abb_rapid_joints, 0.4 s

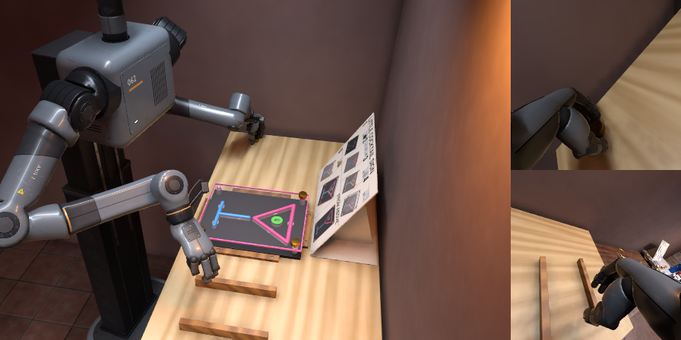R joints -7 61 -38 139 2 -88 93, 401 -261 142, 0 2 -100, 83 -56 -1, 38, tips 17 19 123, 26 74 124, 6 74 125, -13 40 66. L joints -40 14 9 115 -16 -70 82, 227 525 16, 0 -1 -100, -7 -100 1, 38, tips 16 -20 124, 26 -74 125, 6 -74 124, -13 -40 67. Torso joints 814. Base. Camera 798 -937 1006, -29 75 -59, 93 37 1
T_ROB_R: MoveAbsJ [-7.3,61.2,-37.7,139.3,1.6,-87.5,92.8], vmax, fine, tool0;
T_ROB_R: g_MoveTo 38.5;
T_ROB_R: Set_thumb [16.8,19.1,123.4];
T_ROB_R: Set_index [26.0,74.3,124.2];
T_ROB_R: Set_middle [5.6,73.9,124.6];
T_ROB_R: Set_ring [-13.1,40.3,66.3];
T_ROB_L: MoveAbsJ [-40.1,14.1,9.5,114.8,-16.0,-70.0,82.4], vmax, fine, tool0;
T_ROB_L: g_MoveTo 37.8;
T_ROB_L: Set_thumb [16.3,-19.6,123.7];
T_ROB_L: Set_index [26.0,-73.6,124.5];
T_ROB_L: Set_middle [5.6,-74.2,124.4];
T_ROB_L: Set_ring [-13.1,-40.5,66.7];
Set_torso [814.2];
Set_base [0.0,0.0,0.0];

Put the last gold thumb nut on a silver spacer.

T_ROB_R: MoveAbsJ [-7.1,61.1,-37.8,139.3,1.6,-87.7,92.8], vmax, fine, tool0;
T_ROB_R: g_MoveTo 37.9;
T_ROB_R: Set_thumb [16.9,19.2,123.4];
T_ROB_R: Set_middle [5.6,73.6,124.5];
T_ROB_R: Set_ring [-13.3,40.7,66.1];
T_ROB_L: MoveAbsJ [-39.9,14.1,9.4,114.5,-15.8,-69.9,82.3], vmax, fine, tool0;
T_ROB_L: g_MoveTo 28.2;
T_ROB_L: Set_thumb [16.3,-24.8,123.6];
T_ROB_L: Set_index [26.0,-68.8,124.6];
T_ROB_L: Set_middle [5.6,-69.2,124.4];
T_ROB_L: Set_ring [-13.2,-40.5,66.8];
